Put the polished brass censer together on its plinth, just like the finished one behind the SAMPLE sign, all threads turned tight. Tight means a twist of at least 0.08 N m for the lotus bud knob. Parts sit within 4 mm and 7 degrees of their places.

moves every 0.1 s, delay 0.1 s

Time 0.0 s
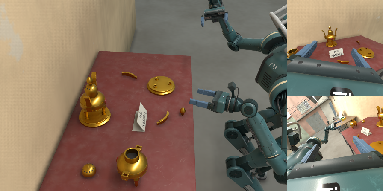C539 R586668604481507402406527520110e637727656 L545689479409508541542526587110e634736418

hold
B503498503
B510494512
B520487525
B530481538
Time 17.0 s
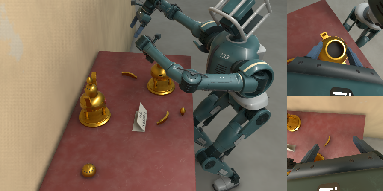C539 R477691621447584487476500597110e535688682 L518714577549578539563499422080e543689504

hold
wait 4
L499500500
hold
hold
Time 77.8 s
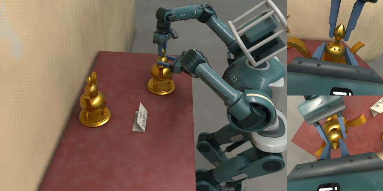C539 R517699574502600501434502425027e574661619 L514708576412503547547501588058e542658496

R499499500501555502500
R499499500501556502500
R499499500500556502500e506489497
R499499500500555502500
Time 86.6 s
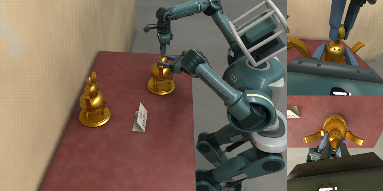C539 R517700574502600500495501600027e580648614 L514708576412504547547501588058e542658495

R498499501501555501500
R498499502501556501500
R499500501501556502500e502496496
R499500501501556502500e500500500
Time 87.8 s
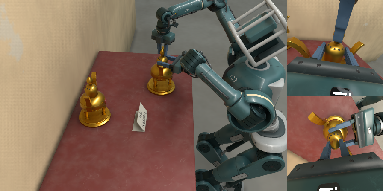C539 R517700574502600500578499437027e584639606 L514708576412503547547501588058e542658496

hold
hold
R499499502500499501513
hold
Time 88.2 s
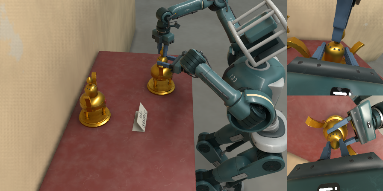C539 R517700574502600501571499430027e584639605 L514708576412503547547501588058e542658495

hold
R500500499
R500500499501499500500
R500500499501488500500
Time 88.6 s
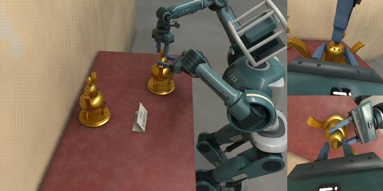C539 R517700574501600500572499430040e584639606 L514708576412504547547501588058e542658495

R500500500500474499500
R501501500500460499500
R500501500500451499500
R500501500500446499500
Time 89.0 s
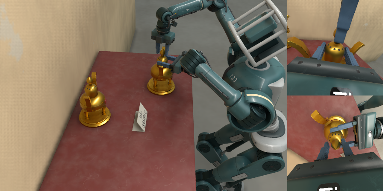C539 R517700574501600501590499457040e583641608 L514708576412504547547501588058e542658495

R500500500500445499500
R500500500500445499500
R500500500500445499500
R500500500500445498500
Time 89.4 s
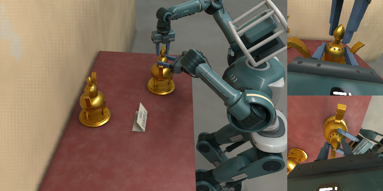C539 R517700574501600501594499534040e581646613 L514708576412504547547501588058e542658495

R500500499500444498500e495510505
R500501499500445499500
R500501500500445499500
R500500500499445499500
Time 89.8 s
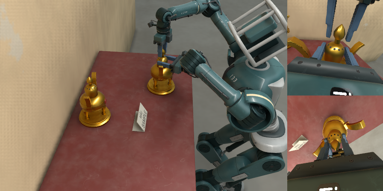C539 R517700574501600501542498591040e578651615 L514708576412504547547501588058e542658495

R500500500499444499500
R500500500500445499500e496508504
R500501500500445499500
R500500500500444499500
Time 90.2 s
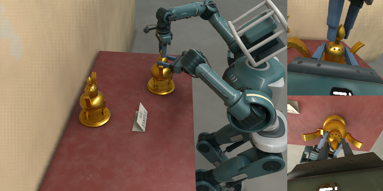C539 R517700574501600501465500594040e576656618 L514708576412504547547501588058e542658495

R500501500500445499500
R500500499500445499500e497507501
R500500499500445499500
R500500500500444499500
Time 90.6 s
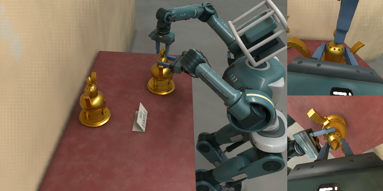C539 R517700574501600501409500540040e574660619 L514708576412503547547501588058e542658495

R500500500499444498500
R500500500500444498500
R500500500500445499500e497505501
R500501500500445499500e502497500
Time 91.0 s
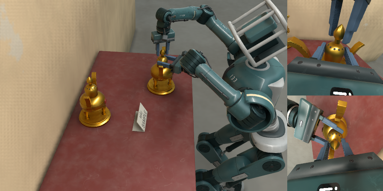C539 R517699574501600501407502462040e572664619 L514708576412504547547501588058e542658495

R500500500499445499500
R500500499499445499500e498503500
R500500500500445499500e500499500
R500500500500450499500e502496499
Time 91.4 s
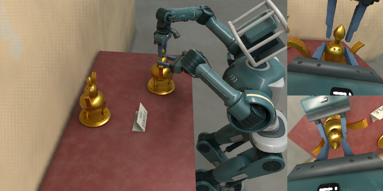C539 R517700574501600501461501408040e572664620 L514708576412504547547501588058e542658495

R500499500500459499500
R500500500500474499500
R500500500500489500500
hold
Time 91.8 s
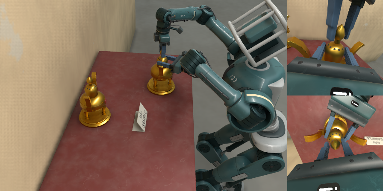C539 R517699574502600501519501402040e572664619 L514708576412504547547501588058e542658495

R500500500500500500460
hold
hold
hold
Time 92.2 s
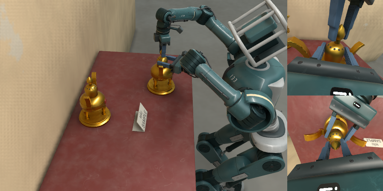C539 R517700574502600501521501402029e572664619 L514708576412504547547501588058e542658495

R500500500500502500500
R500500500500513501500
R500500500500527501500
R500500500500541501500e504492499
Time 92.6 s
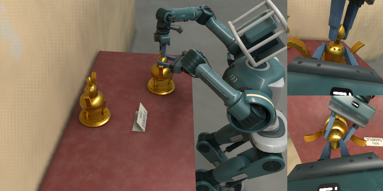C539 R517700574501600501514501401027e572664619 L514708576412503547547501588058e542658495

R500500500500551501500
R500500500501556501500
R500500500500558501500e504490497
R499500500500558501500
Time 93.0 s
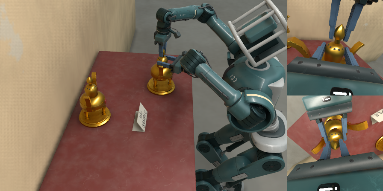C539 R517700574501600501449502414027e574661619 L514708576412503547547501588058e542658495

R499500500500558502500
R499500500500558502500
R499500500500558502500e506488497
R499500500500558502500
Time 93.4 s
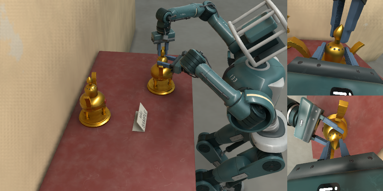C539 R517700574502600501402502480027e576657618 L514708576412503547547501588058e542658495

R499500500501558502500
R498500500501558502500e506489495
R498499500501558502500
R498499501501558502500
